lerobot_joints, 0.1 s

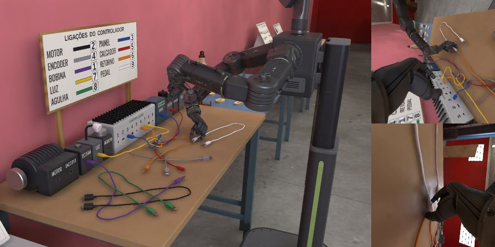R joints 73 0 -119 57 -20 55 12, 428 145 10, 11 70 -70, -99 16 1, 15, tips 10 20 105, 12 59 106, 6 37 62, -8 34 56, -18 33 50. L joints -18 79 24 109 117 -64 -98, 452 370 242, 57 -5 -82, 9 100 0, 18, tips 12 -18 104, 13 -60 106, 6 -37 62, -8 -34 55, -18 -33 50. Torso joints 783. Base. Camera -146 1685 652, 35 -88 -33, -92 -38 2
{"right_j1.pos": 73.3, "right_j2.pos": 0.3, "right_j3.pos": -118.8, "right_j4.pos": 56.9, "right_j5.pos": -19.7, "right_j6.pos": 54.8, "right_j7.pos": 11.7, "right_grip.pos": 18, "right_thumb_x.pos": 9.7, "right_thumb_y.pos": 20.4, "right_thumb_z.pos": 104.9, "right_index_x.pos": 12.2, "right_index_y.pos": 58.7, "right_index_z.pos": 105.8, "right_middle_x.pos": 5.7, "right_middle_y.pos": 36.9, "right_middle_z.pos": 61.9, "right_ring_x.pos": -8.5, "right_ring_y.pos": 34.1, "right_ring_z.pos": 55.7, "right_little_x.pos": -17.5, "right_little_y.pos": 33.0, "right_little_z.pos": 49.9, "left_j1.pos": -17.5, "left_j2.pos": 79.2, "left_j3.pos": 24.5, "left_j4.pos": 108.5, "left_j5.pos": 117.4, "left_j6.pos": -64.4, "left_j7.pos": -98.4, "left_grip.pos": 22, "left_thumb_x.pos": 12.3, "left_thumb_y.pos": -18.2, "left_thumb_z.pos": 104.4, "left_index_x.pos": 12.9, "left_index_y.pos": -60.2, "left_index_z.pos": 105.6, "left_middle_x.pos": 5.6, "left_middle_y.pos": -37.1, "left_middle_z.pos": 62.4, "left_ring_x.pos": -8.4, "left_ring_y.pos": -33.8, "left_ring_z.pos": 55.5, "left_little_x.pos": -18.0, "left_little_y.pos": -33.2, "left_little_z.pos": 49.7, "t1.pos": 782.6, "forward.pos": 0.0, "left.pos": 0.0, "turn_left.pos": 0.0}

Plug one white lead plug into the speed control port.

{"right_j1.pos": 73.0, "right_j2.pos": -0.2, "right_j3.pos": -118.9, "right_j4.pos": 56.1, "right_j5.pos": -19.7, "right_j6.pos": 55.1, "right_j7.pos": 11.7, "right_grip.pos": 6, "right_thumb_x.pos": 12.7, "right_thumb_y.pos": 27.1, "right_thumb_z.pos": 104.9, "right_index_x.pos": 13.2, "right_index_y.pos": 51.7, "right_index_z.pos": 105.8, "right_middle_x.pos": 5.6, "right_middle_y.pos": 37.0, "right_middle_z.pos": 61.7, "right_ring_x.pos": -8.6, "right_ring_y.pos": 34.0, "right_ring_z.pos": 54.9, "right_little_x.pos": -17.3, "right_little_y.pos": 33.0, "right_little_z.pos": 50.1, "left_j1.pos": -17.5, "left_j2.pos": 79.3, "left_j3.pos": 24.3, "left_j4.pos": 108.4, "left_j5.pos": 117.5, "left_j6.pos": -64.3, "left_j7.pos": -98.5, "left_grip.pos": 22, "left_thumb_x.pos": 12.3, "left_thumb_y.pos": -18.3, "left_thumb_z.pos": 104.5, "left_index_x.pos": 12.8, "left_index_y.pos": -60.3, "left_index_z.pos": 105.5, "left_middle_x.pos": 5.5, "left_middle_y.pos": -37.1, "left_middle_z.pos": 62.4, "left_ring_x.pos": -8.4, "left_ring_y.pos": -33.8, "left_ring_z.pos": 54.8, "left_little_x.pos": -17.8, "left_little_y.pos": -33.2, "left_little_z.pos": 49.7, "t1.pos": 782.3, "forward.pos": 0.0, "left.pos": -0.1, "turn_left.pos": 0.0}
